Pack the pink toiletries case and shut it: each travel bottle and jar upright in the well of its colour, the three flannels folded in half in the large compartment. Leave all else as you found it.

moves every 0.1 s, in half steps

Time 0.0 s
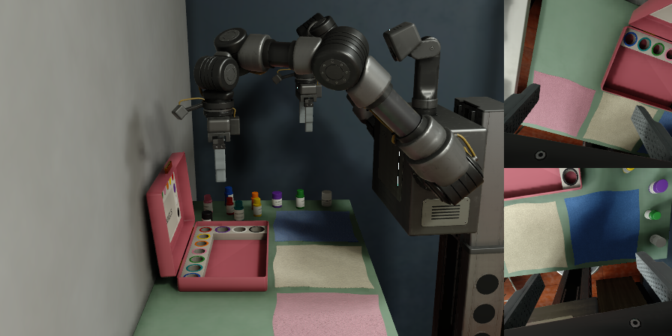C517 R541595657499600500495500600110e555532718 L483594546500600500495500600110e546532536

hold
R500496500 L500496500
R500488500e500488500 L500488500e500488500
R500478500e500476500 L500478500e501476497
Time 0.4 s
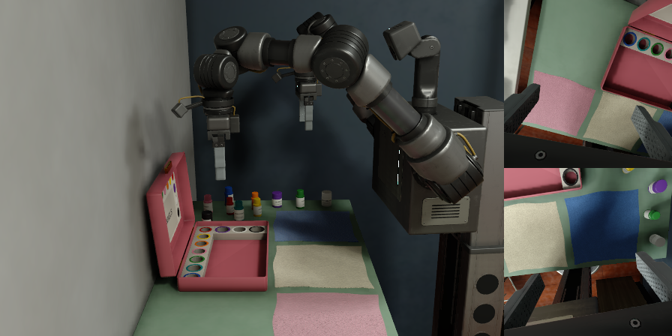C517 R540593657499600500495500600110e555531718 L483592546500600500495500600110e546531537

R502468499e498466501 L502466499e499466496
R502458499e500460500 L502458499e501460502
R500448500e503454498 L500448500e501456509
R500446500e505452497 L500446500e501454512
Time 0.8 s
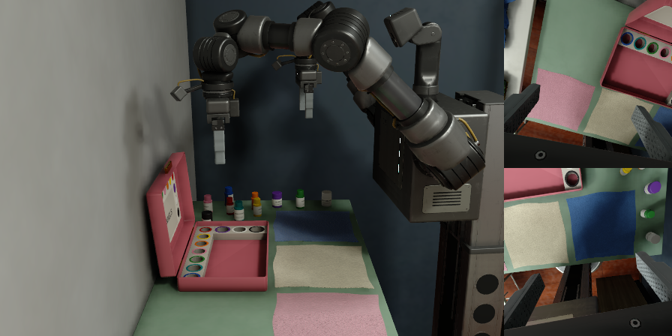C517 R541584657499600500495500600110e555522718 L483583546500600500495500600110e546523537

R501452502e502454499 L501452502e501456504
R501458502e500458500 L500458500e500458500
R500458500e500458500 L500458500e500458500
R499456498e500456500 L500456500e501458502
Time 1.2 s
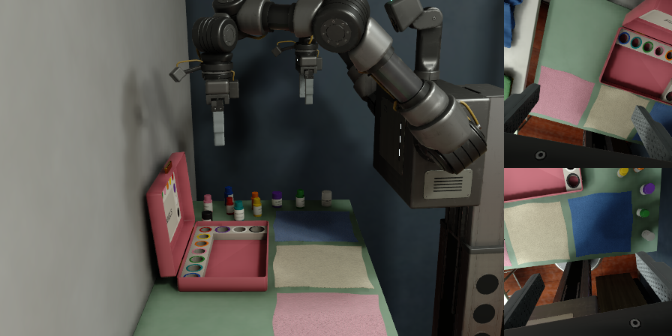C517 R541574657499600500495500600110e556513718 L483573546500600500495500600110e547513538

R502460499e500458500 L500460500e499458498
R502460499e500458500 L500458500e499458498
R500458500e500458500 L500458500e500458500
R500456500e500458500 L500456500e501456502
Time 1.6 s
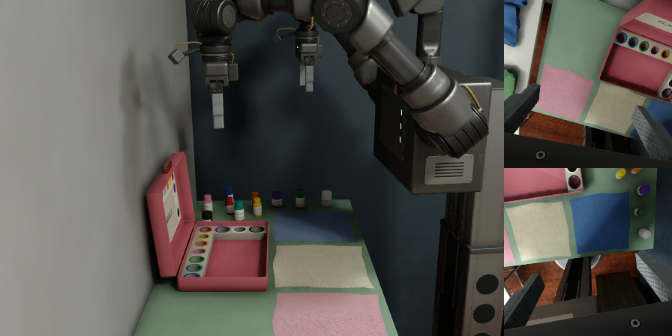C517 R541565657499600500495500600110e556503718 L483564546500600500495500600110e547504538

R500458500e500458500 L500458500e500458500
R500458500e500458500 L500458500e499458498
R500460500e498460501 L500460500e501458497
R500460500e498460501 L502460499e501458497
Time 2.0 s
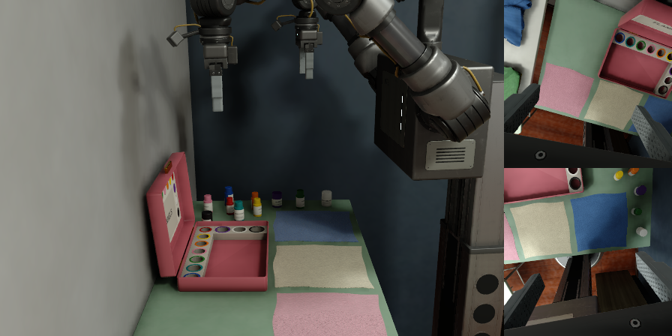C517 R541556657499600500495500600110e556495718 L483555546500600500495500600110e547495538

R500458500e500458500 L502458499e500458500
R500456500e500458500 L500456500e498458501
R500460500e498458501 L500458500e499458498
R500466500e497462502 L500466500e499460491
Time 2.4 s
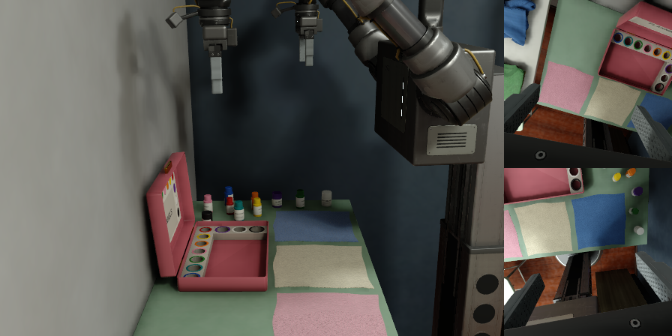C517 R540548657499600500495500600110e556486718 L483546546500600500495500600110e547486538

R500476500e495470503 L500476500e498468487
R500486500e497484502 L500488500e499482491
hold
hold
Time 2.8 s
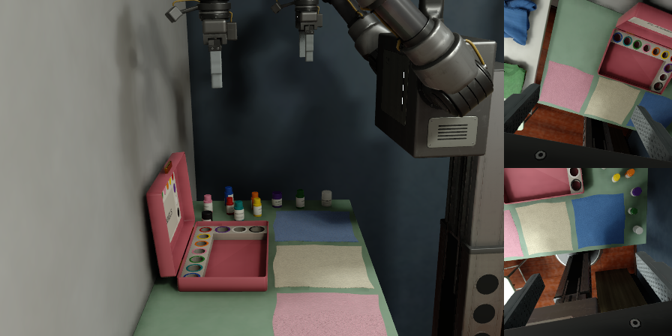C517 R540545657499600500495500600110e555482718 L483544546500600500495500600110e546482536

hold
hold
hold
R502500499
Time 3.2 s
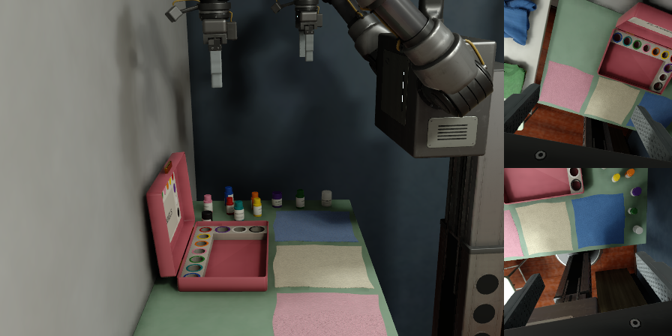C517 R541545657499600500495500600110e555482718 L483544546500600500495500600110e546482536

R499500498500502500500
R497502499500506500500
R494504499498510501500
R493506500497516499500
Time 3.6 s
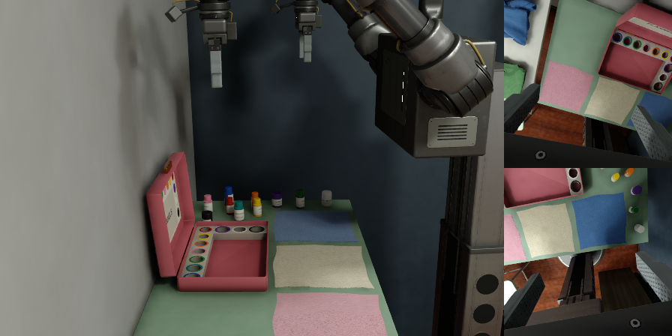C517 R540546657499600499500501600110e554482719 L483544546500600500495500600110e546482536

R490508500497520499500
R487510499496524501500
R484512498496526501500
R483514500496532501500
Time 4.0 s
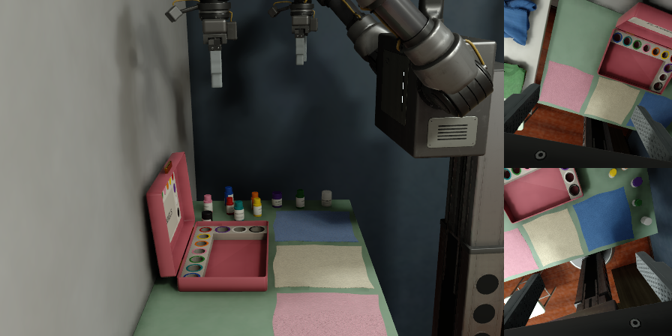C517 R537548657499600497519503598110e552485720 L483544546500600500495500600110e546482536

R480516499496536501500
R480518499494540499500
R479522497493544500500
R477524499493548500500
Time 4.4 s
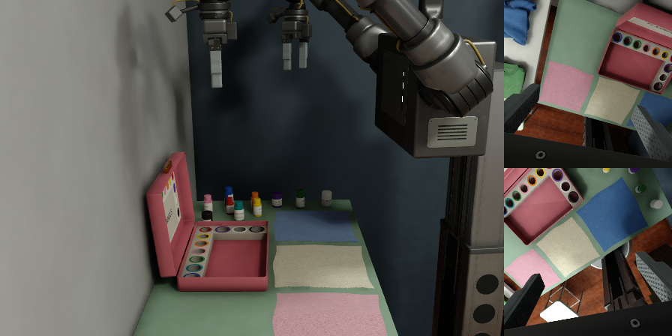C517 R532553656497600493548508587110e549489722 L483544546500600500495500600110e546482536

R474524498492552498500
R473526499492556496500
R471530500492558496500
R471532500491562497500
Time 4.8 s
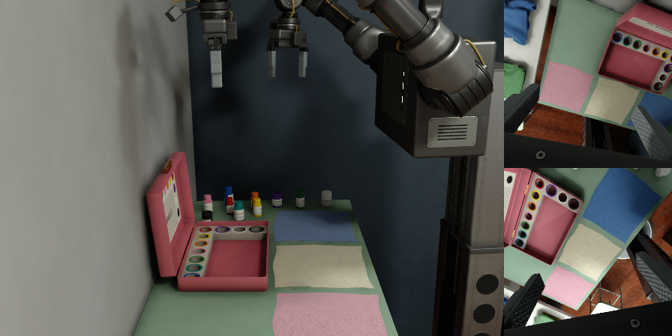C517 R526559656496599488580510559110e545494724 L483544546500600500495500600110e546482536

R471532500489566495500
R472534502488568493500
R471538503490572492500
R471540503489574491500
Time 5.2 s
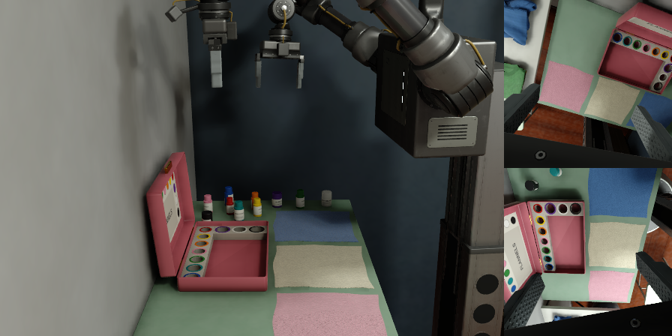C517 R520567656494598483599508511110e541502727 L483544546500600500495500600110e546482536

R471540503489576491500
R469542504486580490500
R470544506485580488500
R472546509487582487500
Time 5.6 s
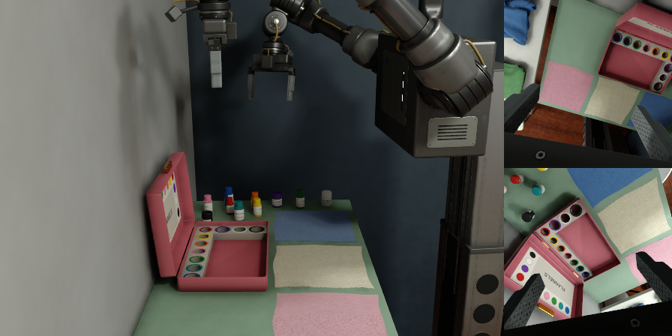C517 R513576657491597478589498454110e538511731 L483544546500600500495500600110e546482536

R473548511487586485500
R475550510485586486500
R475550510484586484500
R477550513484586484500
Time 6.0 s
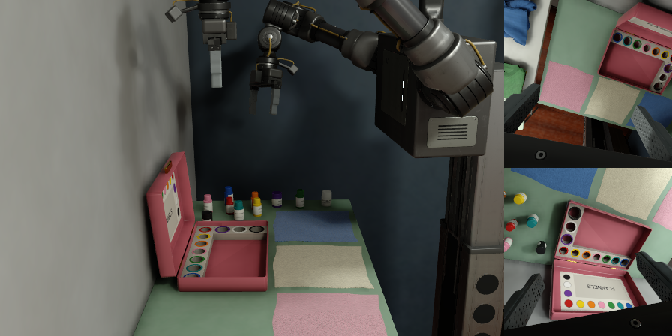C517 R508586660487596474543482412110e537521734 L483544546500600500495500600110e546482536

R480552516484588484500
R481554518483590482500
R482552520483588482500
R483554521485588481500
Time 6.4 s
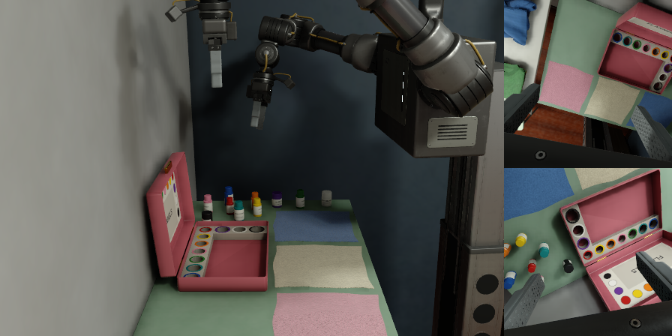C517 R504598664482595473478470407110e537530738 L483544546500600500495500600110e546482536

R487554521485586481500
R490554521484586484500
R491552523484586484500
R492550524483584485500
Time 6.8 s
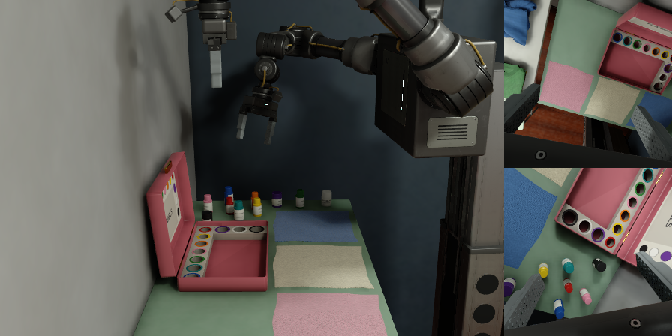C517 R501609668478594475425467443110e538539741 L483544546500600500495500600110e546482536

R495550528483582485500
R497550528484580487500
R499548527485578486500
R502546528487576487500
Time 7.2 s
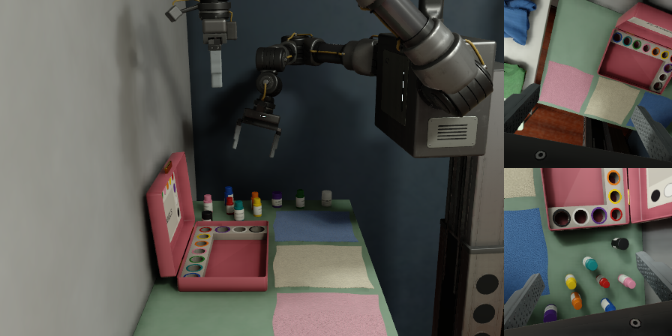C517 R501620674474594478404473499110e540547745 L483544546500600500495500600110e546482536

R502544528485572488500
R504542527486568490500
R506540527487566492500
R509538528487564492500
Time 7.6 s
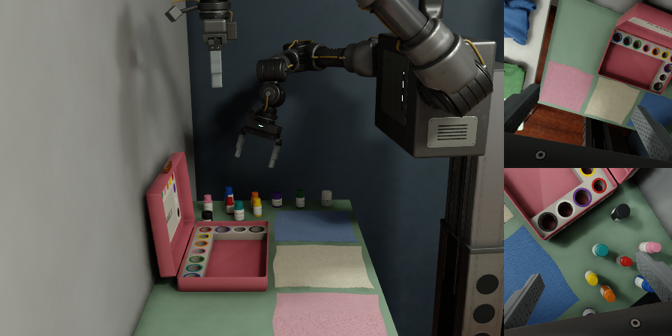C517 R502629680470594483414481548110e543553747 L483544546500600500495500600110e546482536

R508536526488558493500
R508534526488556493500
R510530525489552495500
R509528523491548497500
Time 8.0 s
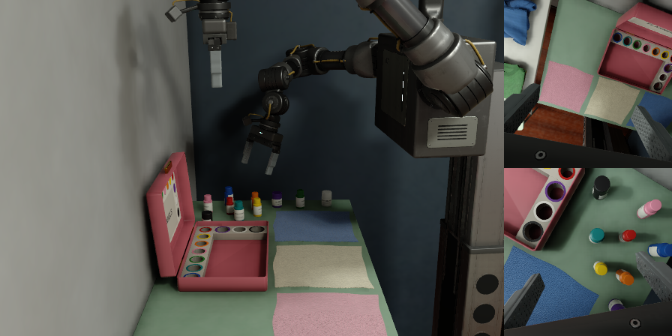C517 R503636685468594488440490579110e546558749 L483544546500600500495500600110e546482536

R509526520491544497500
R508522519491540497500
R508518519493534497500
R508516516494530499500
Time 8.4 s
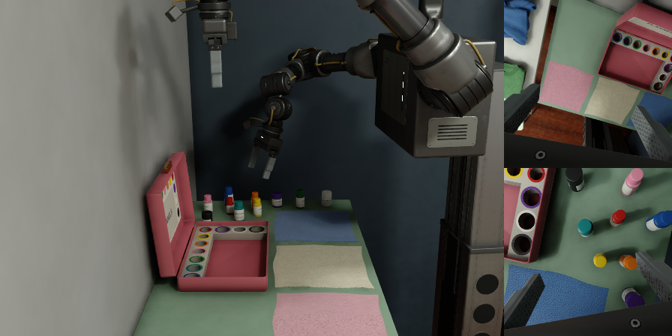C517 R505641690467594491464496593110e549560751 L483544546500600500495500600110e546482536

R508516512494526499500
R505512511497522499500
R504508509497516499500
R503506505497512499500
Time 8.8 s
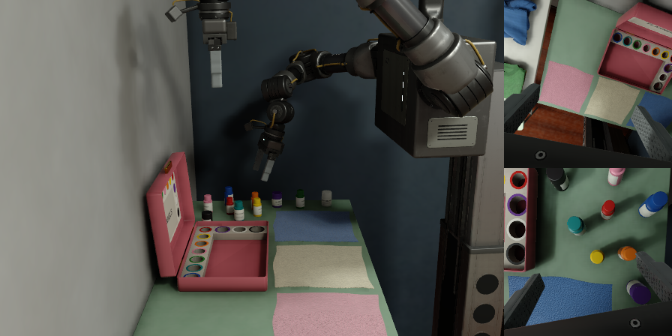C517 R506643692466594493479500598110e550562752 L483544546500600500495500600110e546482536

R502504503
R501502502500504500500
hold
hold
R500502500500500500496
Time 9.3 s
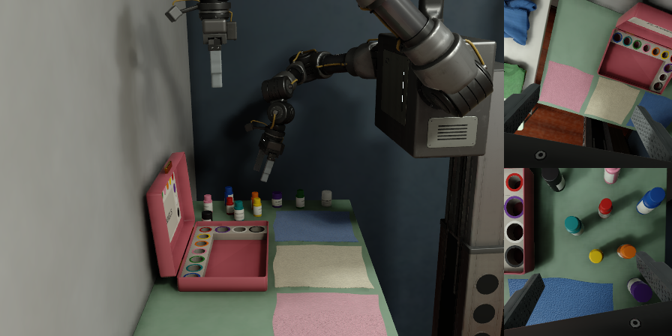C517 R506644692466594494482500598110e550562752 L483544546500600500495500600110e546482536

R498508501500500500484
R497516502
R495524503500502500475
R493530504
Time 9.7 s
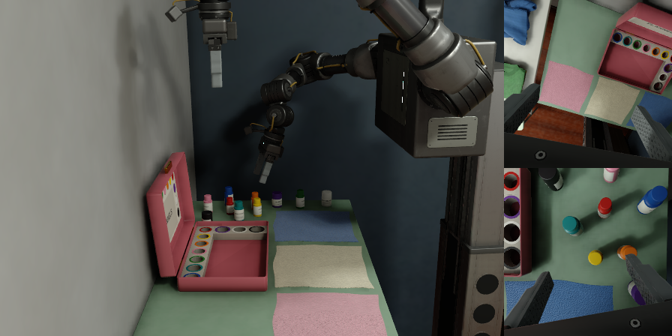C517 R505647693466594494482500598080e550564751 L483544546500600500495500600110e546482536

R493532504500502500483
R492534506500504500500
R492534506500504500485
R493534504
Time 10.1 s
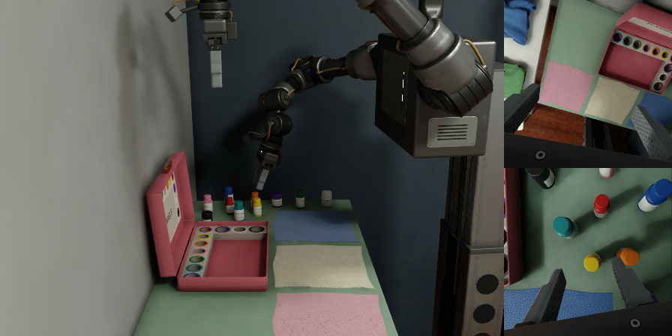C517 R504654694467594495485500599049e550568751 L483544546500600500495500600110e546482536

R495532503500502500493e499514496
R495532503e501514497
R497532502498502501500e501514494
R498532501
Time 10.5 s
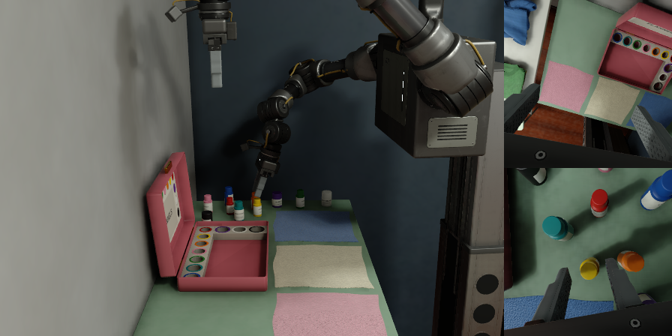C517 R503662694467594495486500599042e550572750 L483544546500600500495500600110e546482536

R500528500
R500526500
R502522499
R500516500
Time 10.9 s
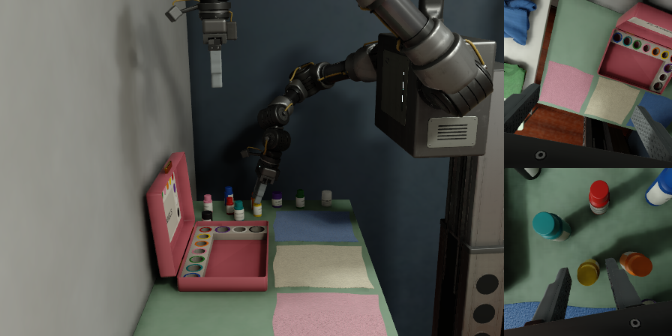C517 R502667694466594495486501599042e551575749 L483544546500600500495500600110e546482536

R500510500
R500504500
hold
hold
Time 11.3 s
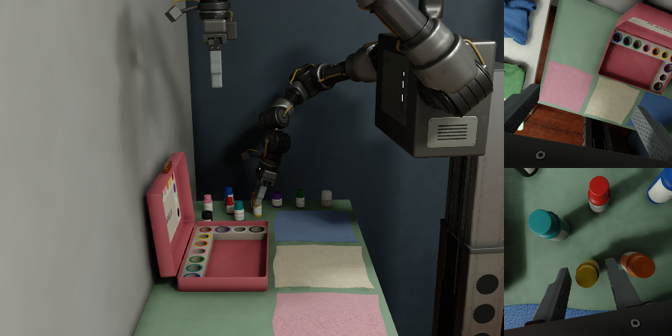C517 R502669694466594495486501599042e551575749 L483544546500600500495500600110e546482536

hold
R502500499501500502497
hold
R500500500500500500497
hold
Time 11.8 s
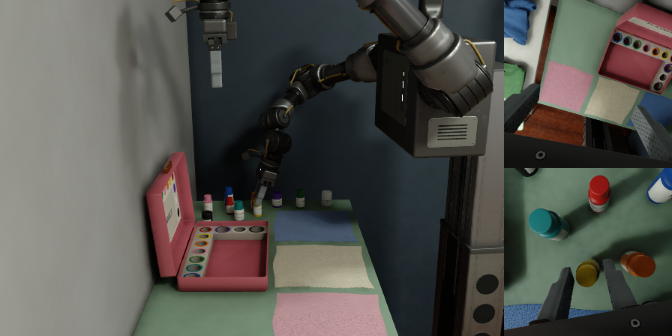C517 R502669694466594495486500599036e551576749 L483544546500600500495500600110e546482536

R500498500500500500497
hold
R500500500500500500497
hold
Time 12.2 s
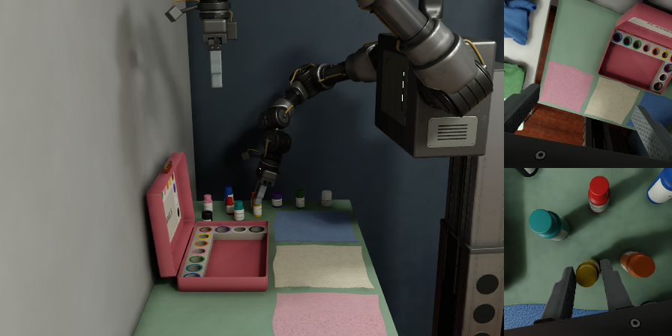C517 R502669694466594495486500599030e551575749 L483544546500600500495500600110e546482536

R500500500500500500497
hold
R500500500500500500497
hold
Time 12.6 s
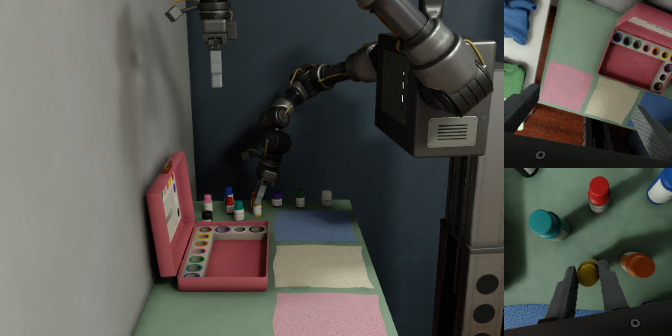C517 R502668694466594495486500599025e551575749 L483544546500600500495500600110e546482536

R500500500500500500497
hold
R499502498500500500497
hold
hold
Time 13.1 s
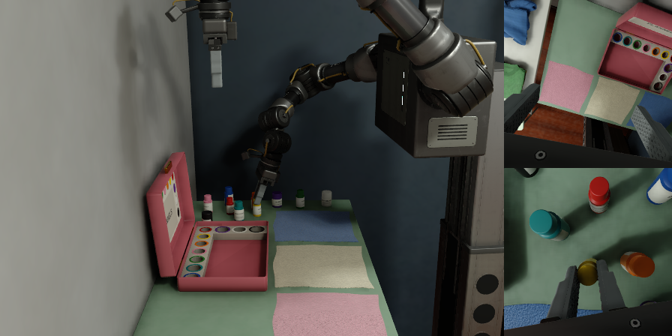C517 R502668694466594495486500599021e551575749 L483544546500600500495500600110e546482536

R500502500500500500497
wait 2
R500494500
R500484500
R500466500
R500450500
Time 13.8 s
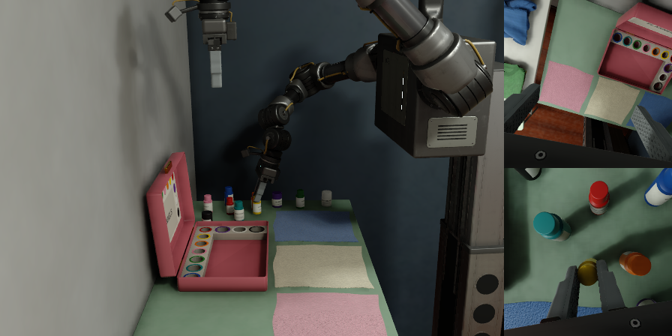C517 R502665694466594495486500599021e551574750 L483544546500600500495500600110e546482536

R499436498
R498432494
R489438483e477466491
R478454471e463472477
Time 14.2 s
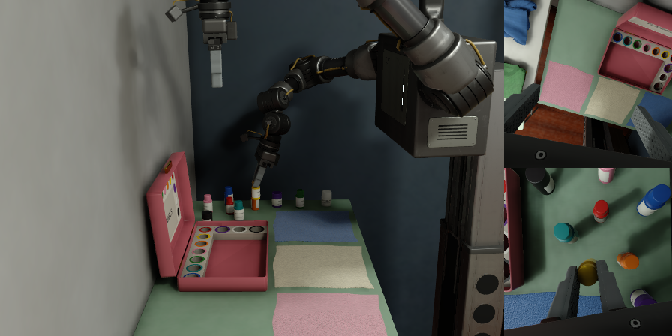C517 R502651693466594495486500599021e549567750 L483544546500600500495500600110e546482536

R466472453
R454486439
R447494429
R447498425
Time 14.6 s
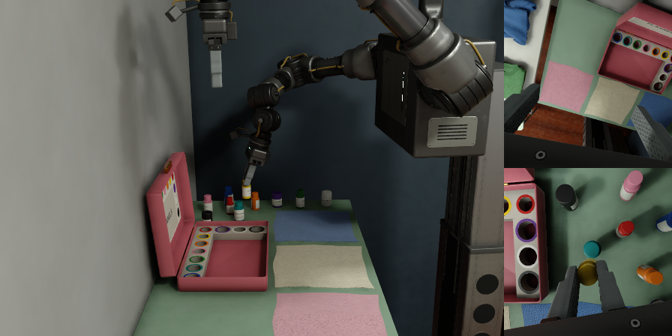C517 R493648681466594495486500599021e537566739 L483544546500600500495500600110e546482536

R447498425
R446498423
R447498425
R446500423e452498419
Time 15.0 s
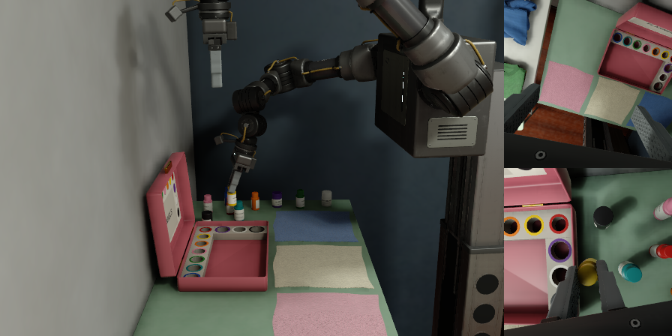C517 R481647665466594495486500599021e525567723 L483544546500600500495500600110e546482536

R444500424e457494418
R445500426500500500500
R451502432
R457508440
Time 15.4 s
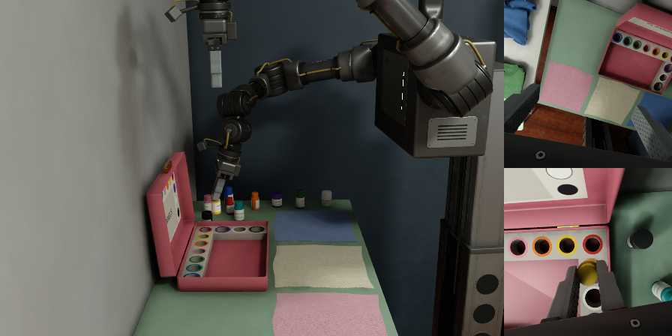C517 R470648649467594496486500599021e517567706 L483544546500600500495500600110e546482536

R463516453
R471524464
R479530476
R483530482
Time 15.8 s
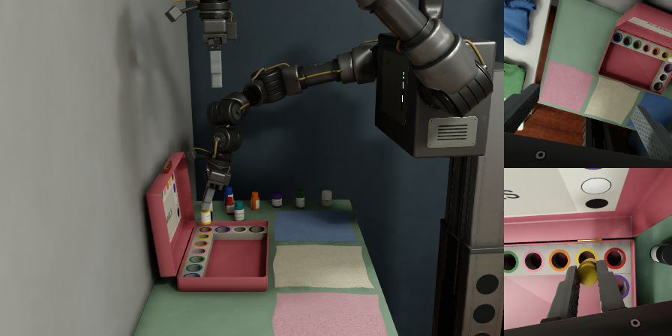C517 R463653641467594495486500599021e515570695 L483544546500600500495500600110e546482536

R490530490
R496528493
R498524497
R500520500
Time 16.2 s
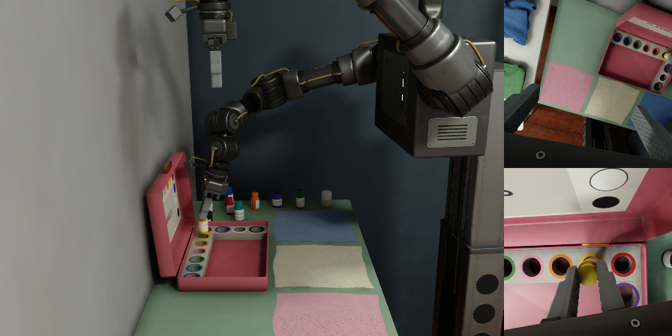C517 R461659639466594495486500599021e515574691 L483544546500600500495500600110e546482536

R501516502
R500510500
hold
hold
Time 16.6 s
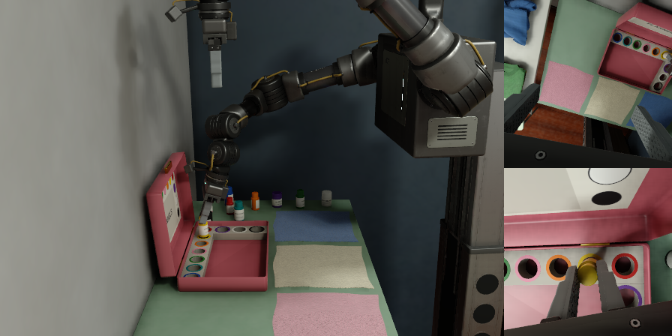C517 R461661639466594495486500599021e516575691 L483544546500600500495500600110e546482536

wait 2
R498500501
R498502501
R498504501
R500506500
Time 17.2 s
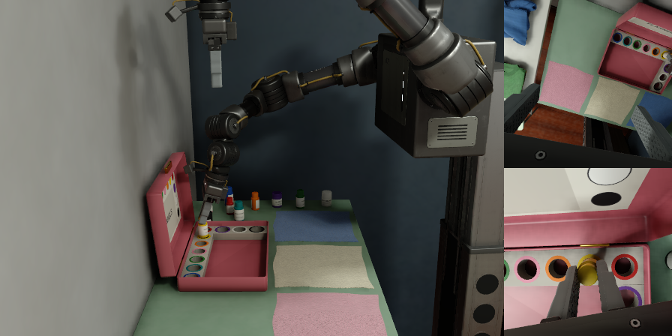C517 R461662639466594495486500599021e516575691 L483544546500600500495500600110e546482536

R500506500
R500506500
R500504500
hold
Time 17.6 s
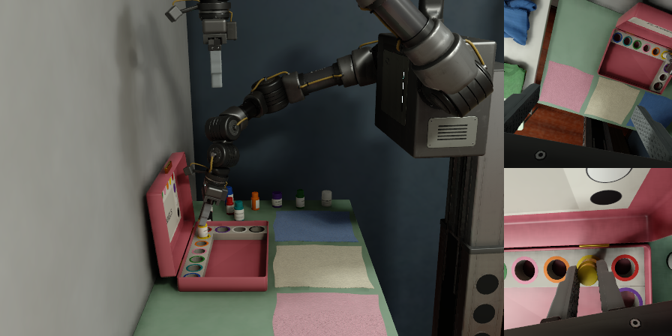C517 R461663639466594495486500599021e516576691 L483544546500600500495500600110e546482536

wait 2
R502500499
R502502499
R500508500
R500512500
